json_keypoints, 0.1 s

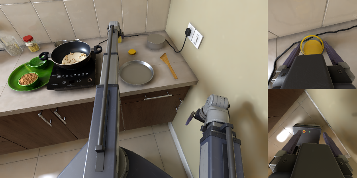R 446 -68 811, 0 0 -100, 0 -100 0, 80. L 830 742 871, 54 39 -74, 59 -81 0, 80. Camera 24 43 1504, 52 34 -78, 55 -83 0
{"right": {"points": [446.4, -68.1, 930.7, 446.3, -18.2, 810.6, 446.3, -118.2, 810.8]}, "left": {"points": [764.8, 694.3, 960.3, 859.1, 701.4, 871.1, 800.0, 782.0, 871.0]}}

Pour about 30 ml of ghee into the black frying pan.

{"right": {"points": [446.4, -68.2, 930.9, 446.3, -18.2, 810.9, 446.3, -118.2, 810.9]}, "left": {"points": [764.9, 693.7, 960.7, 847.4, 716.8, 871.4, 811.9, 765.2, 871.4]}}
